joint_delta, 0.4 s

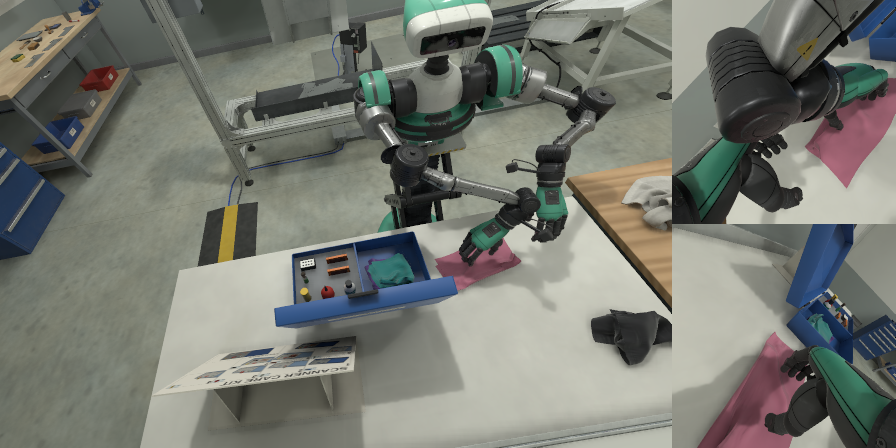R joints 88 -6 -101 61 -114 108 -38, 510 26 899, 0 -1 -100, 25 -97 1, 64, tips 15 7 124, 21 86 126, 4 86 125, -13 87 122, -27 89 109. L joints 58 62 -57 124 50 -71 46, 480 181 964, 1 0 -100, -98 20 -1, 60, tips 15 -9 124, 21 -84 125, 4 -84 126, -13 -84 121, -27 -87 109. Torso joints 279. Base. Camera 974 -364 1781, -62 -4 -78, 12 98 -14

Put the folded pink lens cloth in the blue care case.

R495499498499497496502500t500500500i500500500m500500500r500500500l500501500 L501500501500501499500499t499500500i500500500m500500500r500500500 B500500500
